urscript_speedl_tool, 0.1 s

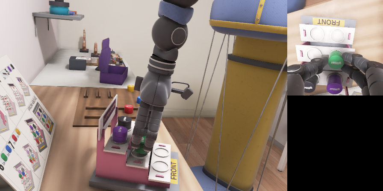R 29 296 506, -12 99 1, -11 0 -99, 29, tips 0 -26 176, 15 25 178, -15 25 178. Base. Camera 1198, 3 34 94, 100 -10 0

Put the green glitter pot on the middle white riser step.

speedl(in_tool([0.000, 0.002, 0.024, 0.00, 0.00, 0.00]), a=5)
rq_move(231)
set_thumb([0.000, 0.000, 0.000])
set_index([0.000, 0.000, 0.000])
set_middle([0.000, 0.000, 0.000])
set_base([0.000, 0.000, 0.00])
